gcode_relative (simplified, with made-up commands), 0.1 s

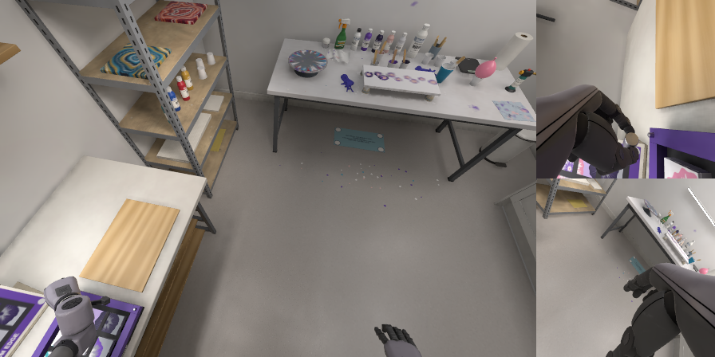R 213 -319 182, 0 -16 -99, 98 18 -3, 96, tips 15 -12 123, 26 105 124, 5 106 125, -16 106 122, -40 102 103. L 153 702 93, -33 54 -77, -73 -66 -16, 6, tips 15 -31 124, 22 -61 126, 5 -43 68, -12 -41 60, -27 -39 54. Base. Camera 228 14 956, 52 11 -85, 21 -98 0

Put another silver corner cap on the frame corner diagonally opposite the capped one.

T2 G91 G1 X0.0 Y0.0 Z0.0 A0.0 B0.0 C0.0 S0.0
M100 (base) 0.4 1.7 0.3
